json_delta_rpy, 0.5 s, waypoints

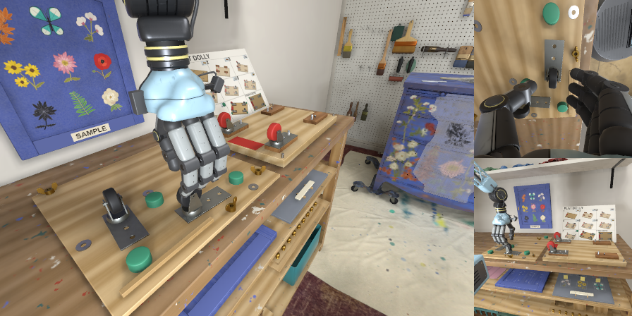R 608 42 108, 1 0 -100, -95 31 0, 61, tips 0 -43 176, 30 40 178, 0 41 178, -30 40 178. Base. Camera 357 304 321, 42 -77 -48, -89 -46 -4

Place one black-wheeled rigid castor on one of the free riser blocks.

{"arm": {"position": {"x": 0.9, "y": -1.0, "z": -40.7}, "rotation": {"roll": -0.1, "pitch": -0.1, "yaw": 0.5}, "grip": 0.31, "thumb": {"thumb_x": 0.0, "thumb_y": 7.1, "thumb_z": 0.1}, "index": {"index_x": 0.0, "index_y": -7.4, "index_z": 0.0}, "middle": {"middle_x": 0.0, "middle_y": -7.4, "middle_z": 0.1}, "ring": {"ring_x": 0.0, "ring_y": -7.4, "ring_z": 0.1}}}
